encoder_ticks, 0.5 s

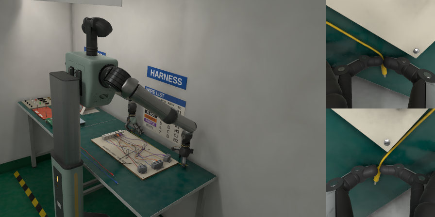R joints 50 32 -72 44 -60 -18 48, 568 -340 2, 2 1 -100, 72 69 2, 2, tips 0 -14 129, 23 96 135, 0 6 130, -23 95 136. L joints 54 23 -80 37 -60 -14 34, 587 288 1, 1 -2 -100, -46 89 -2, 0, tips 0 13 128, 23 -97 134, 0 -4 131, -23 -98 133. Torso joints 928. Base. Camera -666 -1315 977, 67 66 -34, 72 -68 9
2614,2406,1228,2551,1366,1840,2594,2,0,-14,129,23,96,135,0,6,130,-23,95,136,2668,2314,1134,2468,1370,1894,2434,0,0,13,128,23,-97,134,0,-4,131,-23,-98,133,928,0,0,2048

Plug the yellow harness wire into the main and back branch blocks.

2615,2396,1226,2538,1366,1838,2593,0,0,-6,125,23,89,140,0,-4,125,-23,86,140,2668,2303,1133,2457,1371,1894,2434,0,0,10,127,23,-93,136,0,1,128,-23,-93,137,927,0,0,2048
